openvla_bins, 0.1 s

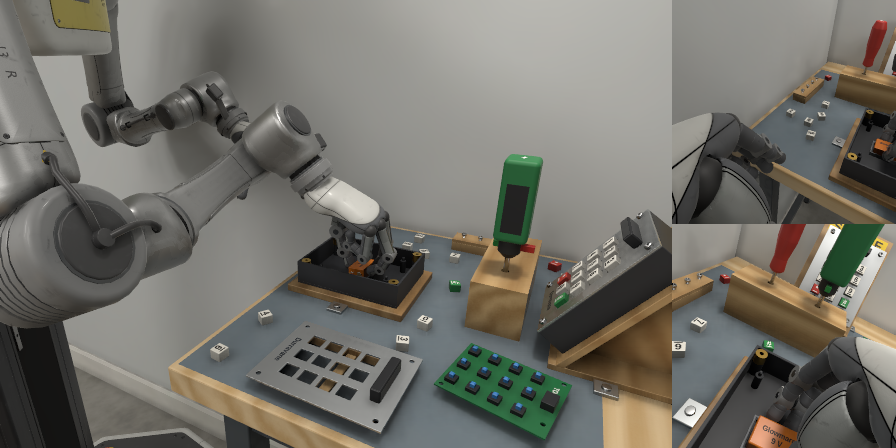R 44 60 702, 10 85 52, 88 17 -45, 24, tips 15 27 134, 26 67 136, 7 67 134, -11 47 60. L -114 -63 845, 14 96 -24, -94 5 -32, 104, tips 9 10 133, 25 -112 135, 6 -113 135, -11 -113 131. Base. Camera 1230, 1 -93 -36

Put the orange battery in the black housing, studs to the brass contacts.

128 128 128 128 128 128 62 128 127 127 128 129 128 128 128 128 128 128 128 128 128 128 128 128 128 255 128 128 128 128 128 128 128 128 128 128 128 128 128 128 128
